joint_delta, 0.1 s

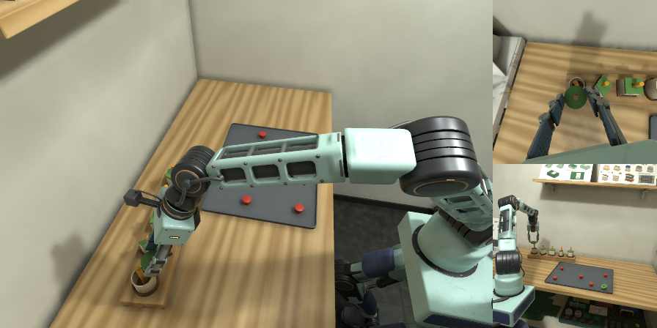R joints -33 42 -32 73 -144 -48 -30, 713 195 995, 41 18 -90, 41 -91 0, 51. Torso joints 302. Base. Camera 454 461 1606, 13 -69 -71, -98 -20 1

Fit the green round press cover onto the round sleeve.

R510523501463503486507490 B500500500
